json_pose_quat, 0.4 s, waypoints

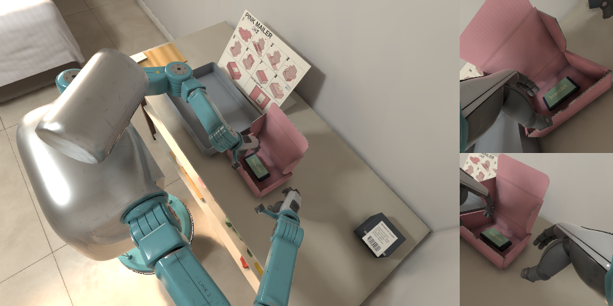R 447 -337 955, 4 35 -94, 99 12 9, 60, tips 15 9 125, 21 84 126, 4 84 125. L 471 -125 920, 1 -1 -100, -100 6 -1, 64, tips 15 -7 124, 21 -86 126, 4 -87 126. Base. Camera 114 -394 1767, 32 32 -89, 81 -57 9
{"right": {"position": [0.447, -0.337, 0.955], "rotation": [0.101, -0.648, -0.740, -0.149], "gripper": 0.060, "thumb": [0.015, 0.009, 0.125], "index": [0.021, 0.084, 0.126], "middle": [0.004, 0.084, 0.125]}, "left": {"position": [0.471, -0.125, 0.920], "rotation": [0.000, -0.687, 0.726, -0.005], "gripper": 0.064, "thumb": [0.015, -0.007, 0.124], "index": [0.021, -0.086, 0.126], "middle": [0.004, -0.087, 0.126]}, "base": [0.000, 0.000, 0.000]}

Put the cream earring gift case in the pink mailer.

{"right": {"rotation": [0.101, -0.649, -0.740, -0.148]}, "left": {"position": [0.456, -0.028, 0.927], "rotation": [-0.002, -0.690, 0.723, -0.001], "index": [0.021, -0.087, 0.126]}}
